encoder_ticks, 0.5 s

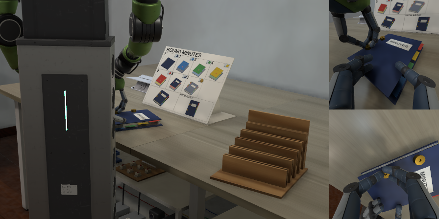R joints -13 5 65 40 -70 83, 450 -70 43, 2 -4 -100, 10 -99 4, 2, tips 0 -8 140, 12 5 143, -12 17 147. L joints -55 -8 51 152 -27 -63, 341 -85 42, 84 -40 -37, -48 -86 -15, 50, tips 0 34 145, 12 -33 147, -12 -33 147. Torso joints 795. Base. Camera -1341 -255 565, 96 -1 -28, -1 -100 2
1895,2110,2791,2504,1253,2994,2,0,-8,140,12,5,143,-12,17,147,1417,1954,2628,3780,1737,1336,50,0,34,145,12,-33,147,-12,-33,147,795,0,0,2048

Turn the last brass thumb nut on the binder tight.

1897,2099,2818,2501,1235,3008,13,0,-14,140,12,11,143,-12,21,146,1415,1954,2626,3779,1750,1334,52,0,37,146,12,-33,147,-12,-33,147,795,0,0,2048
